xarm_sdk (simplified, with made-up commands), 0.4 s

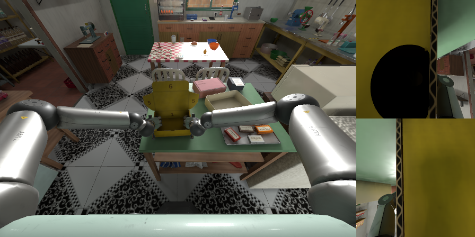R 661 -84 43, 78 5 -62, -5 100 2, 4, tips 0 -9 143, 23 12 144, 0 12 146, -23 12 146. L 652 159 46, 77 3 -64, -6 100 -3, 8, tips 0 10 142, 23 -19 145, 0 -16 146, -23 -14 146. Base. Head 0 49. Camera 131 0 662, 66 0 -75, 0 -100 0
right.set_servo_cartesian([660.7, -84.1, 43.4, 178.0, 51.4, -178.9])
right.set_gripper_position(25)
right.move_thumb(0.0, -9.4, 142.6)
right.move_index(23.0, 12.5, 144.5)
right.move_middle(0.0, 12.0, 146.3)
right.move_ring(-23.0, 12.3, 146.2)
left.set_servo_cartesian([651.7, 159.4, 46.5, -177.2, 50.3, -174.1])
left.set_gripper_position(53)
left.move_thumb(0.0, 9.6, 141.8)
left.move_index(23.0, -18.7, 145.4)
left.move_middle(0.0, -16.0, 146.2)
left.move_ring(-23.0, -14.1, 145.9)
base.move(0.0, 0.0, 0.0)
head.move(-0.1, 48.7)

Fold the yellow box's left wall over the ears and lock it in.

right.set_servo_cartesian([664.6, -82.1, 39.7, 181.8, 51.8, -175.4])
right.set_gripper_position(0)
right.move_thumb(0.0, -0.5, 139.7)
right.move_index(23.0, 15.7, 145.5)
right.move_middle(0.0, 4.0, 143.3)
right.move_ring(-23.0, 1.3, 142.2)
left.set_servo_cartesian([652.6, 156.6, 42.7, -181.8, 51.6, -177.3])
left.set_gripper_position(1)
left.move_thumb(0.0, 2.7, 140.0)
left.move_index(23.0, -19.2, 145.3)
left.move_middle(0.0, -7.5, 144.4)
left.move_ring(-23.0, -7.7, 143.8)
base.move(0.0, 0.1, 0.0)
head.move(0.0, 48.7)
